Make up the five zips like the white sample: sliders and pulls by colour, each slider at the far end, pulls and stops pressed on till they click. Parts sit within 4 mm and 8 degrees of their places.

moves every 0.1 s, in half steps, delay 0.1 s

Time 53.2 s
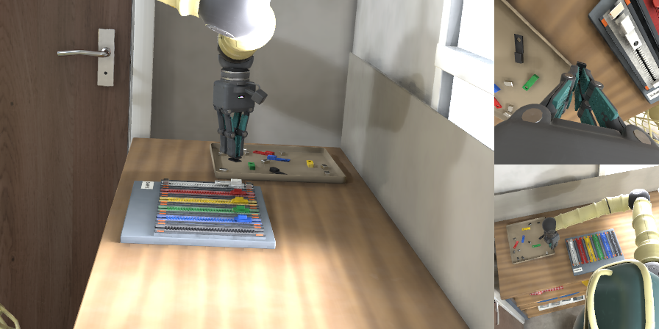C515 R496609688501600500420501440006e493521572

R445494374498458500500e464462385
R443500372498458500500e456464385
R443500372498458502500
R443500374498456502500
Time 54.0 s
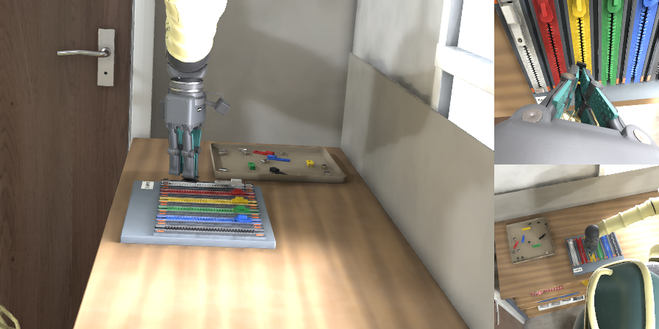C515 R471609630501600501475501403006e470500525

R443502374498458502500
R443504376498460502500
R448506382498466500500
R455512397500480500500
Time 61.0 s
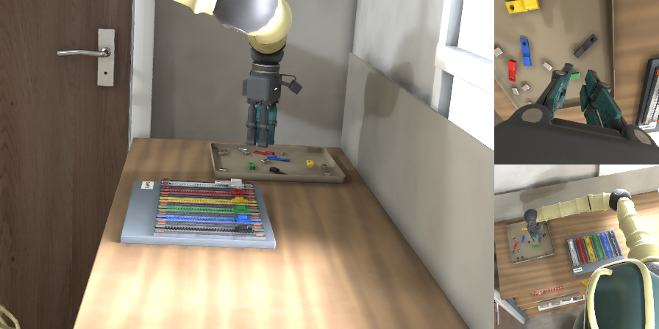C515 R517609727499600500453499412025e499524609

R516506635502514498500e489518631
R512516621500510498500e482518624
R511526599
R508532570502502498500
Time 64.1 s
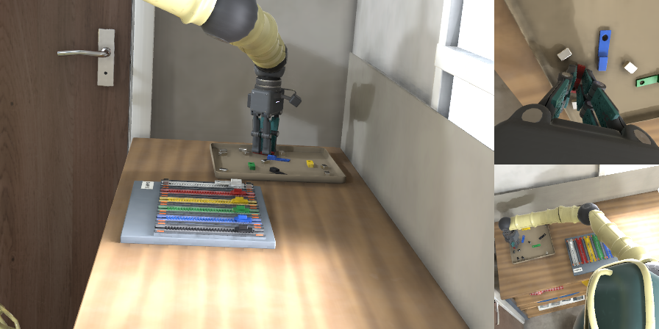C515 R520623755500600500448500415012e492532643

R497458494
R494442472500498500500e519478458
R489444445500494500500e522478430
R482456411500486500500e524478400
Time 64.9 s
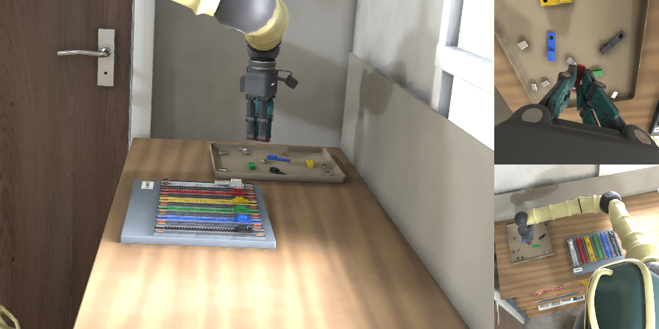C515 R513609719501600501467501406012e499523607

R470502364498474502500e491482370
R470502364498474502500e483484371
R470502364498474502500e477478373
R472500366498474502500e473468376
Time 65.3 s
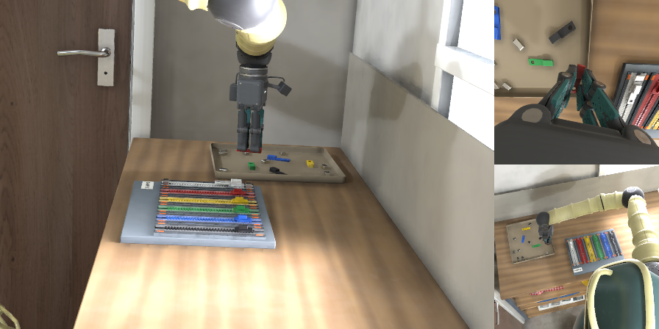C515 R507609690501600500486501401012e496518579

R472502366498474502500e468466378
R471504368498476502500e460470381
R471506372498480502500e454472387
R476510388500486500500
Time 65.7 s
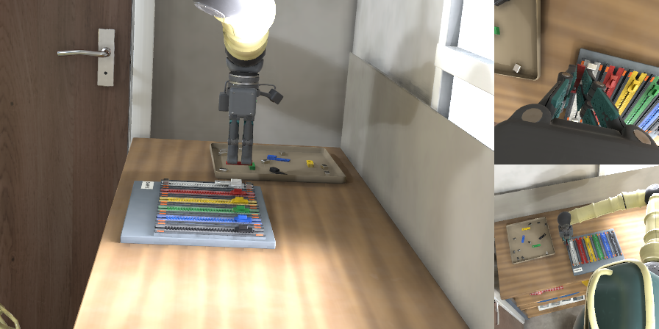C515 R502609666500600500501500400012e488512553

R482514409
R487520441498498502500
R491520467
R497514486
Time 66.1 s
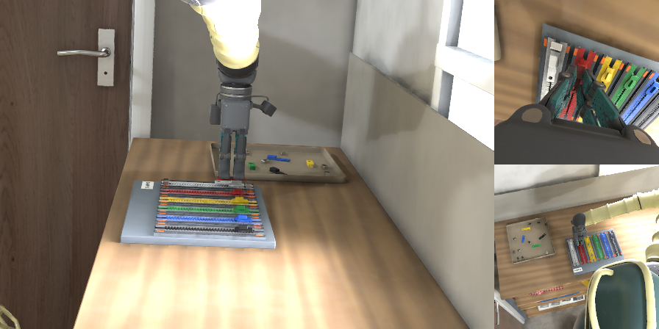C515 R499614651500600500504500400012e482508542

hold
hold
hold
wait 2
R498498502
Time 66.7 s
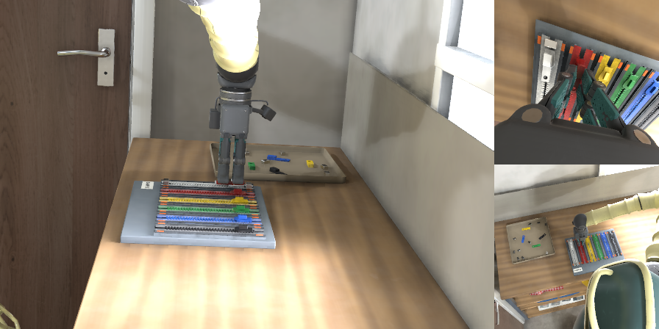C515 R498614651500600500504500400012e482508542

hold
hold
R500500502
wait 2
R496506502
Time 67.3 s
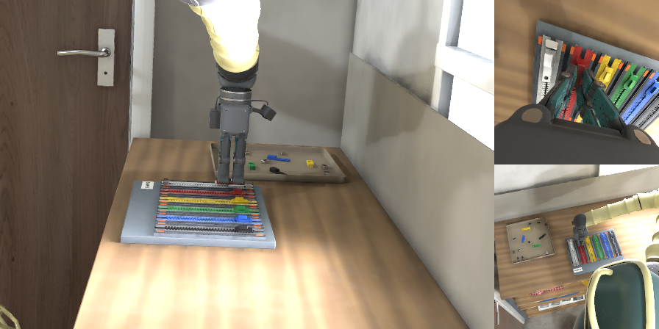C515 R499614651500600500504500400012e482508542

R496514502
R498516500
R498514500
R498512500
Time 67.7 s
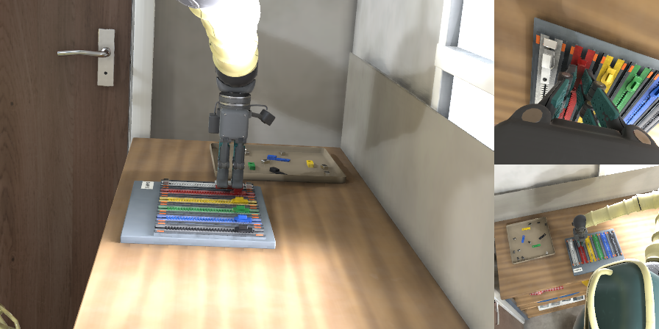C515 R498617651500600500504500400012e483510543

R498510502
R500508502
R500510502
hold
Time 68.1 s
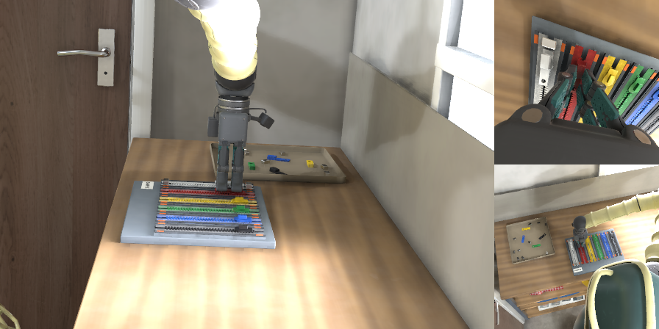C515 R498618651500600500504500400012e483510544

hold
R500508500
R500506500
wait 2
R500504500500500500514
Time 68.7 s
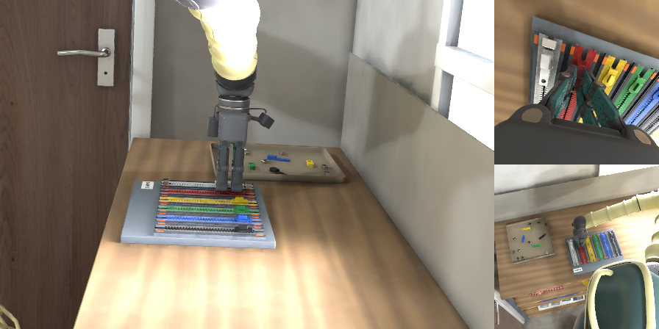C515 R498618651500600500504500400012e483510544

R500504500500500500513
hold
hold
R500488502
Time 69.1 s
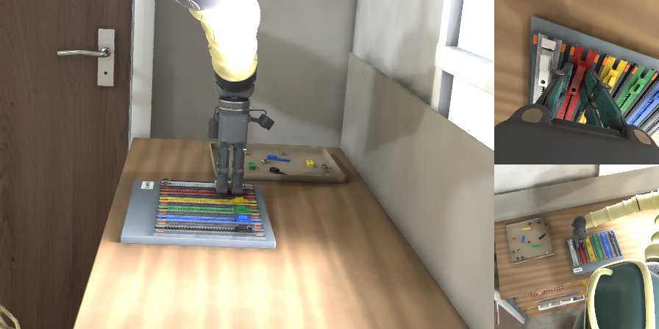C515 R498619651500600500504500400025e483510544

R501470506
R510462523500510500506e504498506
R526462548500526500500e517508529
R538472567500550500500e526516550
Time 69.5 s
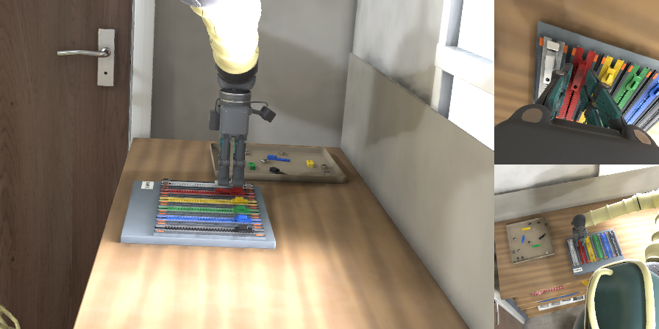C515 R500613655500600500498500400031e484510546

R543482575500576500500e529520560
R540490573500592500500e527522562
R540492571500598500500e523528562
R540496571502600500500
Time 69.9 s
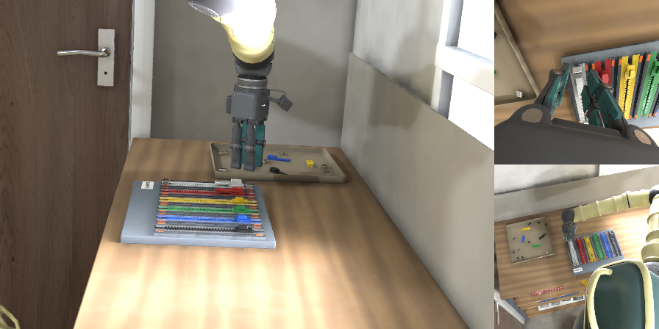C515 R509609670500600500444499417031e490515560

R540500573502600500500
R540498573500600498500e518528567
R540498571500600498500e516528569
R540500571500600498500e514526569
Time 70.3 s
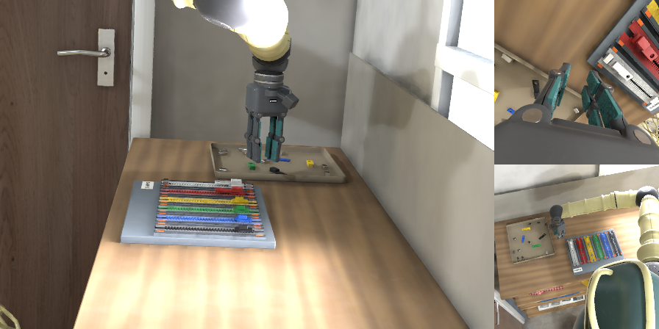C515 R518609685500600500402499478031e494521574

R540498571502600500500e512526571
R538498573502598500500e508528570
R540500571500598498500e506526572
R540502571500600498500e504526574
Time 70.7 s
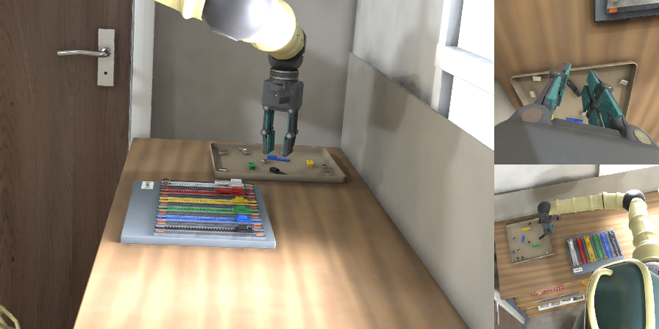C515 R527609701499600500413499550031e496526590

R538502571500600498500e502524576
R540504573500598498500e501522578
R543506575500596498500e497522583
R543514575500578498500
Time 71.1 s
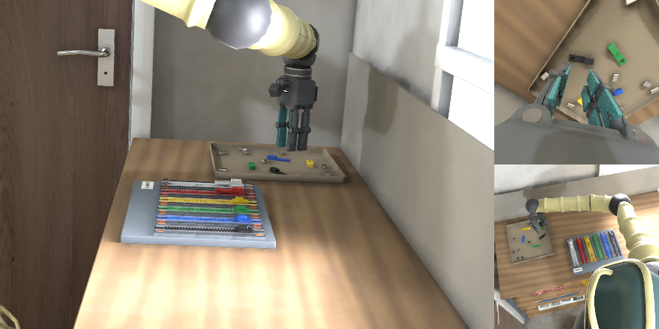C515 R537610718499600500479500598031e496531608

R540524573502548498500
R531530558502522498500
R517532533
R507526511500500496500
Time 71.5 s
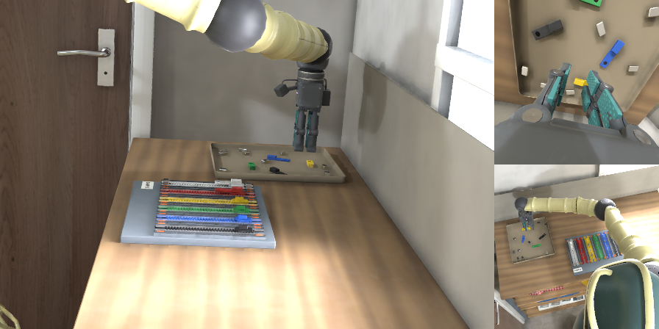C515 R544616731499600500502500600031e495534624

R502512502
hold
hold
R500500500500500500500
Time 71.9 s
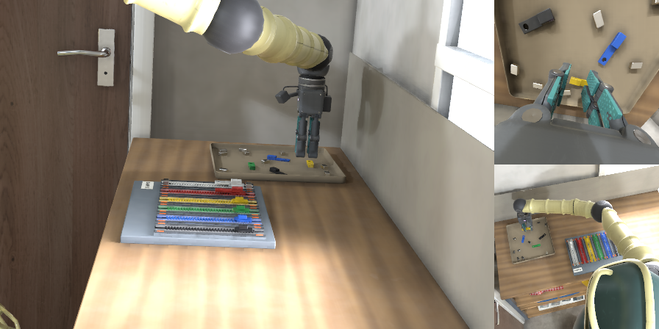C515 R544617731500600500502500600031e494535625

hold
hold
hold
R496508502
R496518502
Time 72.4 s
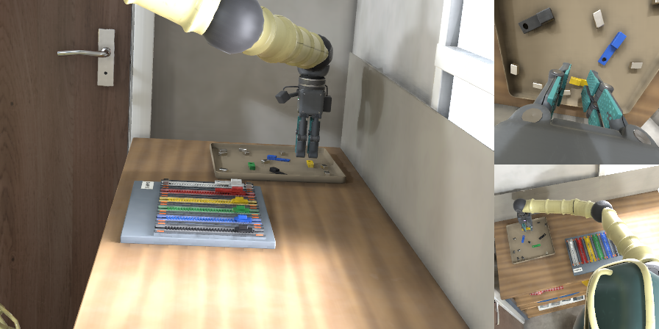C515 R544619731500600500502500600031e494535625

R498522502
R498520502
R498514500
R498508500
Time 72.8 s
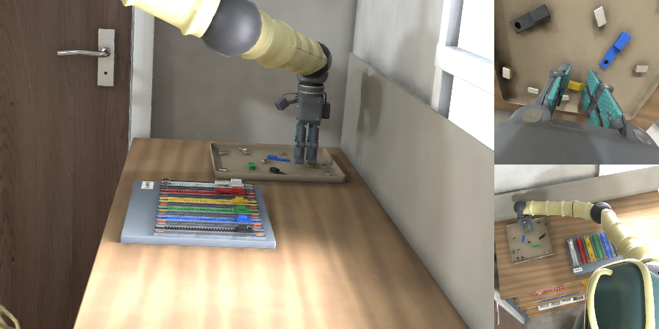C515 R544623731500600500502500600031e493537626

R500504500
hold
hold
R500498502500502500469
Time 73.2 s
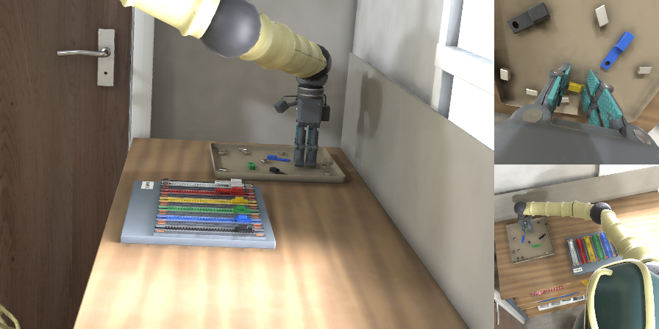C515 R544623731500600500502500600031e493537626

hold
R498498500
hold
hold
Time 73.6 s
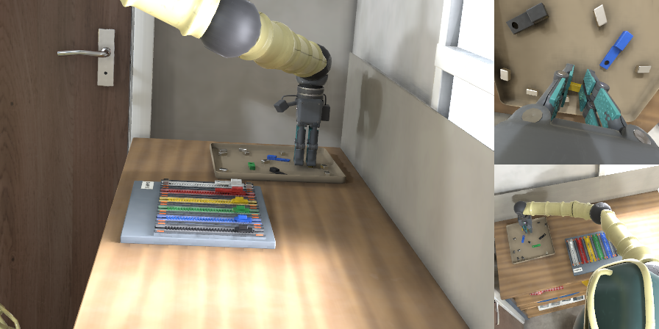C515 R544623731500600500503500600021e493537626

hold
R500480500e501498494
R498458496500498500500e505492484
R488444475500492500500e512480457
